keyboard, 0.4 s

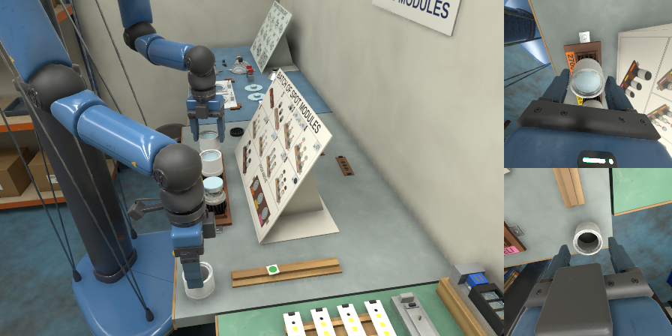R -128 532 470, 0 100 0, 10 0 -100, 74. L -145 504 928, 0 100 0, 99 0 -16, 66. Base. Camera 605, -2 56 83, 100 4 0

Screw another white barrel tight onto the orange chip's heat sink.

L> e1 x15
